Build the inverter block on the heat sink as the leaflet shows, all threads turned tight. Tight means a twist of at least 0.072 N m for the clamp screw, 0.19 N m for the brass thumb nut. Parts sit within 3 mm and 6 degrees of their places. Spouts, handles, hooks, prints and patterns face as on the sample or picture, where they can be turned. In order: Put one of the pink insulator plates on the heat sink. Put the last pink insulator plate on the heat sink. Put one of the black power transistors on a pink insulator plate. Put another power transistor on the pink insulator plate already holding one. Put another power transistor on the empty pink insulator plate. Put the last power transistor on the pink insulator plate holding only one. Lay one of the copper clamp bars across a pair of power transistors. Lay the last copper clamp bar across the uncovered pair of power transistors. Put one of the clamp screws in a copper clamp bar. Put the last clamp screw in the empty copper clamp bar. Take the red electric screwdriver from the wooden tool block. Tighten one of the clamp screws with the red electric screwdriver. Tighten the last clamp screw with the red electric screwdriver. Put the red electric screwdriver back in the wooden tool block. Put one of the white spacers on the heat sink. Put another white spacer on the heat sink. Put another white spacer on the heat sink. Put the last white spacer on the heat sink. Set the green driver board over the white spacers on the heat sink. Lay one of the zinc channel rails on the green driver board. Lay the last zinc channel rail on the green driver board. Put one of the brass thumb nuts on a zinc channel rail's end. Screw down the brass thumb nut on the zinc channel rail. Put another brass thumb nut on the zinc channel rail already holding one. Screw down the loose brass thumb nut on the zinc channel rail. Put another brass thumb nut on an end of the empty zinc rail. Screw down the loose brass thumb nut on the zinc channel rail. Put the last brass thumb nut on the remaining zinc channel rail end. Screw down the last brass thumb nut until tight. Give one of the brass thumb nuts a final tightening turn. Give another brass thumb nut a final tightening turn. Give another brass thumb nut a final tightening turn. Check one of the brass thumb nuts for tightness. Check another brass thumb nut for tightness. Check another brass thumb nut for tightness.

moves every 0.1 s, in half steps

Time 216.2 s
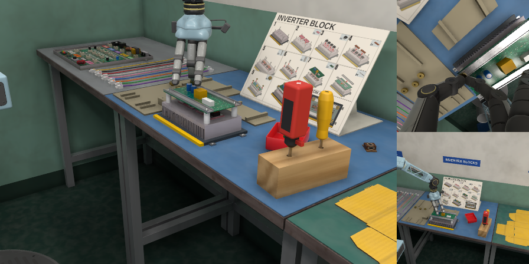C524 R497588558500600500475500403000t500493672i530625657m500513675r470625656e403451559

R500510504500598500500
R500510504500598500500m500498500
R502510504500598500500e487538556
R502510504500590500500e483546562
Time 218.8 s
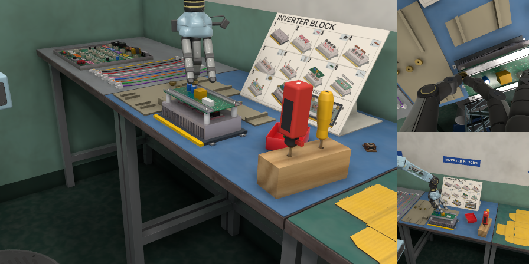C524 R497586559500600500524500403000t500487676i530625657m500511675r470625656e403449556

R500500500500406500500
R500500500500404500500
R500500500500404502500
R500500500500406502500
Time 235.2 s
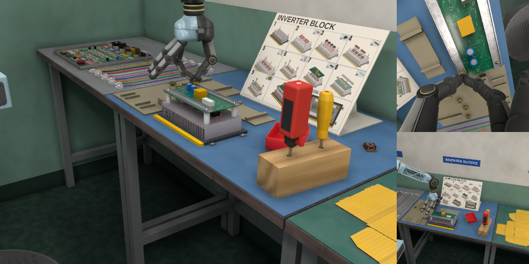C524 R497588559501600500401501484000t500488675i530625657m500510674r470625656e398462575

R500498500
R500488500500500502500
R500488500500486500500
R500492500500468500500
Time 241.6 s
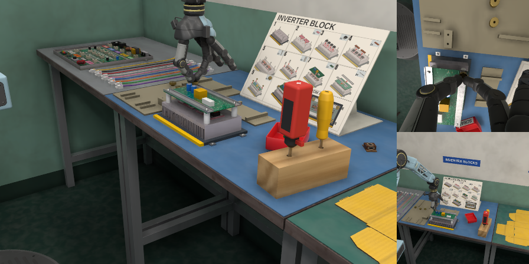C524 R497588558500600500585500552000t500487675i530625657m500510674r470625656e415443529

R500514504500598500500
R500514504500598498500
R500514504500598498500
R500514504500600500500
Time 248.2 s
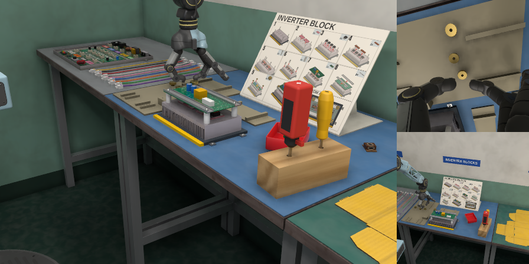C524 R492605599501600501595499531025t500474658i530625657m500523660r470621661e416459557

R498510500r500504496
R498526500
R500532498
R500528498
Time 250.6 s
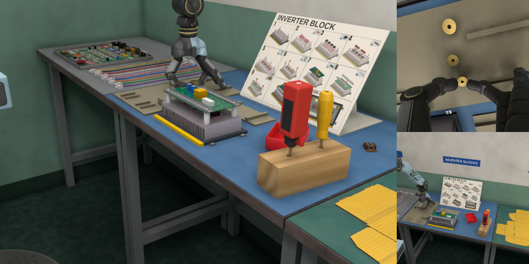C524 R492610599501600501595499532016t500478658i530612667m500518660r470611668e418462558

R511454475500490500500t500505498m500493497r500492505
R517440458500482500500i500494504m500492497r500492505
R522422445500476500500i500493504m500492496r500492505
R524414433500472500500
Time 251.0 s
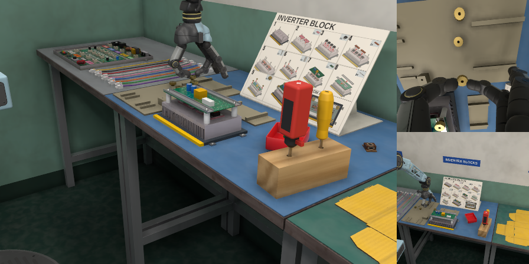C524 R496596589501600501589498545016t500478658i530605672m500517660r470601674e417454550

R527418426498468500500t500506497i500495502r500496502
R532434416498464502500i500495502
R537456403498458502500i500495503r500498501e509478439
R540478395500456502500i500494503r500498501e517488440
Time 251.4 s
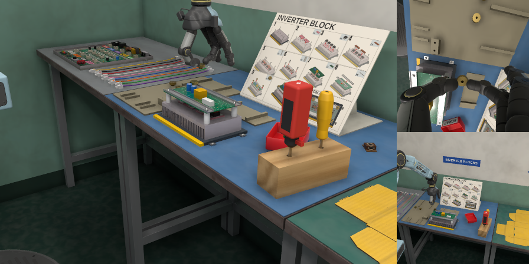C524 R504583570501600501572499569016t500478658i530599675m500517660r470598675e416446535

R542492392500454500500
R543498390500454500500
R541500390498454500500
R541500390498454500500
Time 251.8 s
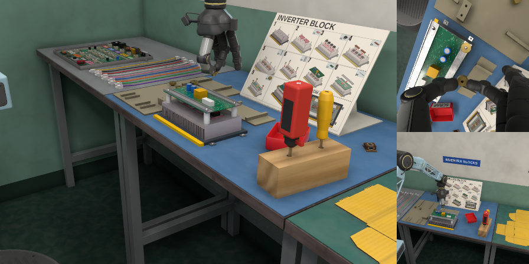C524 R513583546500600501545499589016t500478658i530595676m500517660r470597676e422446522

R541500390498454500500
R541500390500456500500
R540500397500458500500
R532504416500464500500
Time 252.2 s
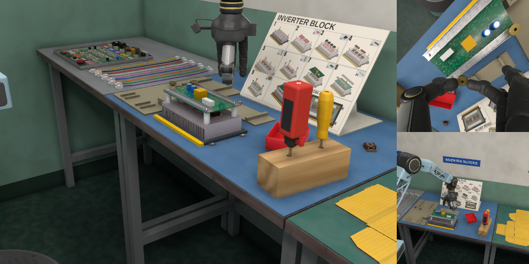C524 R522583523500600500514500599016t500478658i530595676m500517660r470597676e428447508

R521514443498474500500
R510516469498486500500
R505508487
R500500498500500498500
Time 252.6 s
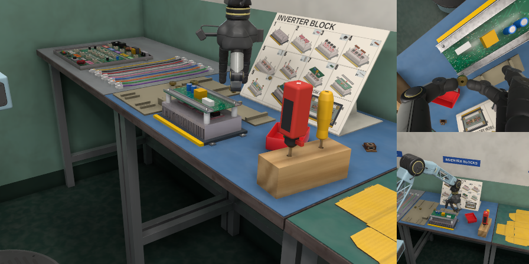C524 R524585517500600500504500600016t500478658i530595676m500517660r470597676e431449503

hold
hold
R502510500500500500500
R504524502
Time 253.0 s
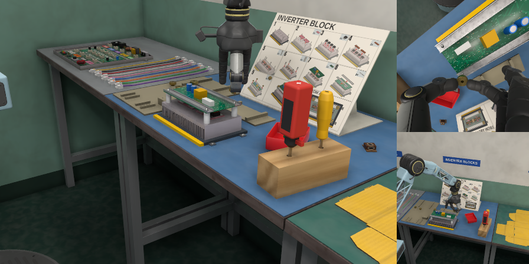C524 R524587518500600500504500600016t500478658i530595676m500517660r470597676e431450503

R504530502
R502526504
R500516502
R500510500
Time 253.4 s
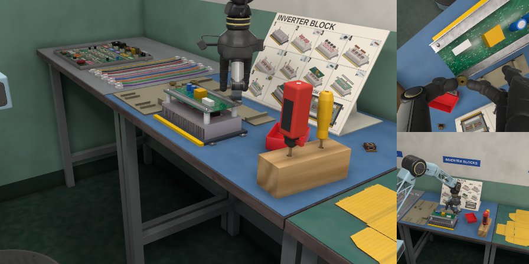C524 R524592518500600500504500600016t500478658i530595676m500517660r470597676e434452504

R500510500
R500510500500502500500
R500508500500516500500
R500508502500532500500
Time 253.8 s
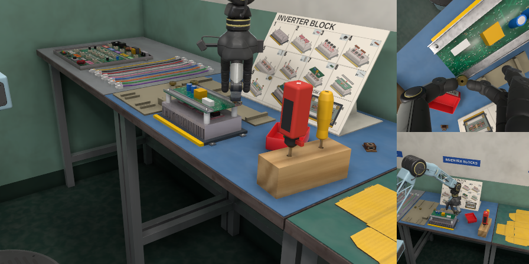C524 R525592518500600500512500599015t500478658i530595676m500517659r470597676e434452504

R500508502500550500500
R498508502500562500500
R498508502500566500500
R498508502500564500500
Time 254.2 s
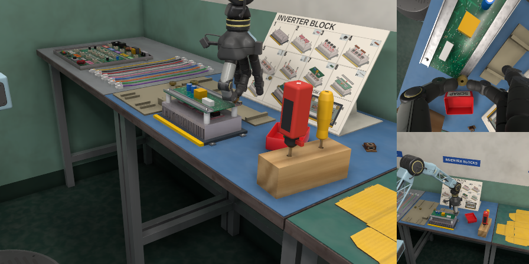C524 R525592518501600500549500587015t500478658i530595676m500517659r470597676e433452509

R498508502500556502500
R498508504500544502500
R498508504500524500500
hold
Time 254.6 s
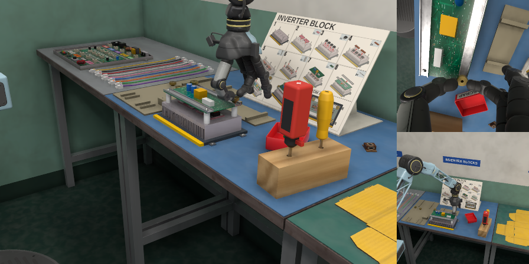C524 R525592517500600500574500568015t500478658i530595676m500517659r470597676e433453513

hold
R498502504
R498496504
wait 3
Rt500503499m500496499
Rt500500499m500499500
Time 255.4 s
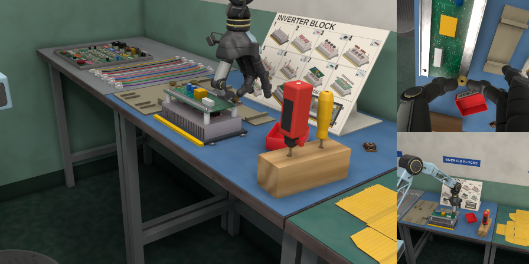C524 R525592517500600500573500568015t500478658i530595676m500517660r470597676e433453513

Rt500499500m500501500
R500498502
Rt500499500m500502500
Rt500498500m500502500
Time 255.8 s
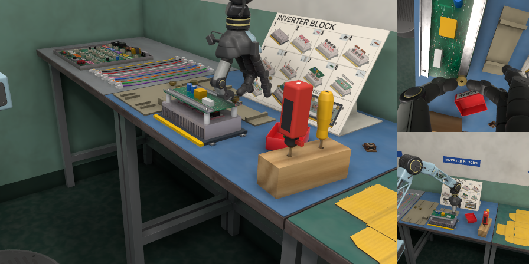C524 R525592518500600500573500568017t500477658i530595676m500518660r470597676e433453513

Rt500495500m500505500
Rt500497500i500511494m500505500r500510494
Ri500519490r500517490
Ri500520488r500516490
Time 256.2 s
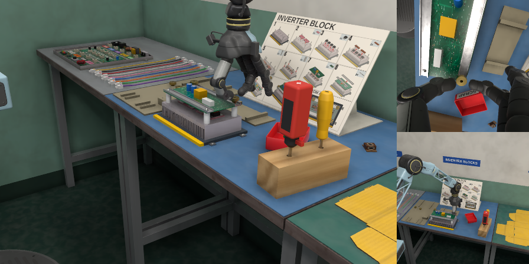C524 R525592518500600500573500568025t500474658i530605671m500523660r470606671e433453513

R500496500i500515489r500516489
R498486500t500501500i500510492r500512491
R498478498t500501500i500511491r500508493
R498472496r500504496
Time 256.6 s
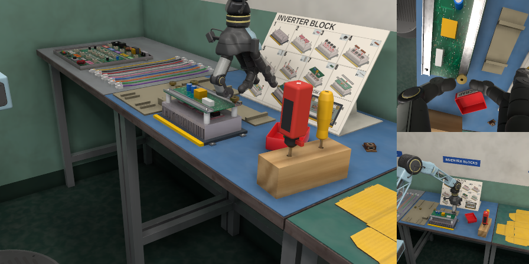C524 R524589518500600500573500568026t500474658i530620661m500523660r470622659e431451513

R500478496r500503497
R500488498r500503497
R500498502
hold
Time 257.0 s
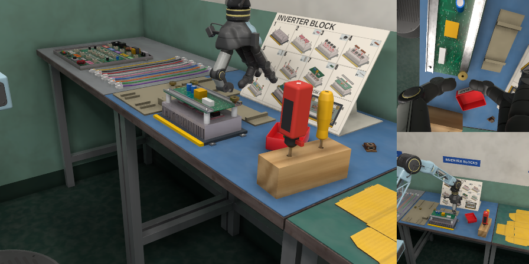C524 R524586517500600500573500568025t500474658i530625657m500523660r470620661e430450512

Rr500503497
Rt500502503i500502498m500498501r500502498
Rr500502498
Rt500502503m500498501r500502498
Rt500502503m500498501r500502498
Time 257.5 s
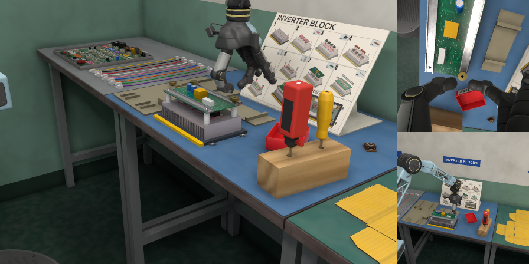C524 R524586518500600500573500568022t500476661i530627655m500521661r470616664e430450512

Rt500502503m500498501r500502498
R500500498t500502503m500498501r500502498
Rt500502503m500498501r500502498
Rt500502503m500498501r500502498
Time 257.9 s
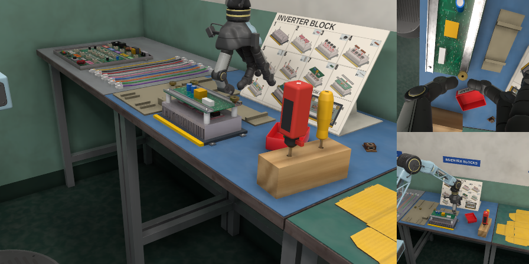C524 R524586517500600500573500568018t500478665i530627655m500519662r470612667e430450512

Rt500502502m500498501r500502498
Rt500503502m500498501r500502498
Rt500504501m500498501r500502498
Rt500505500m500498501r500502498
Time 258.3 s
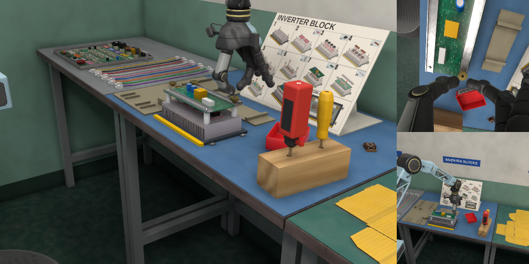C524 R524586517500600500573500568012t500481667i530627655m500517664r470608670e430450512

Rt500505500m500498501r500502499
Rt500506500m500498501r500502499
Rt500506499m500498501
R500498502t500506499m500498501r500502499
